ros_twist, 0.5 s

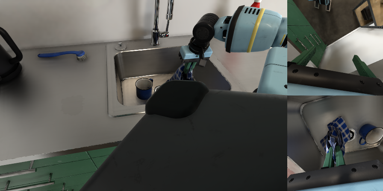R 299 -631 184, 16 -14 -98, 70 71 1, 7. L 417 345 440, 0 0 -100, 0 100 0, 110. Camera 143 -66 608, 39 -56 -73, -82 -57 0

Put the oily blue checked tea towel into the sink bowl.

right_twist: {linear: {x: 0.024, y: -0.025, z: -0.193}, angular: {x: 0.00, y: 0.00, z: -0.02}}
right_gripper: {position: 0.005}
left_twist: {linear: {x: 0.000, y: 0.000, z: 0.000}, angular: {x: 0.00, y: 0.00, z: 0.00}}
left_gripper: {position: 0.110}
